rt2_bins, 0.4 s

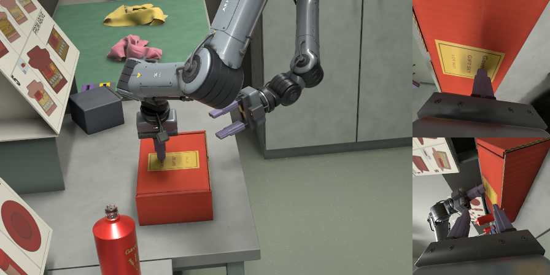R 190 21 145, 84 51 -19, -21 -2 -98, 52. L 335 85 106, 2 -25 -97, 100 9 0, 0. Base. Camera 109 1569 954, 7 -88 -48, -100 -4 -7

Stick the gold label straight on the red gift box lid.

0 121 115 138 131 129 139 92 104 126 117 128 128 126 254 128 128 128
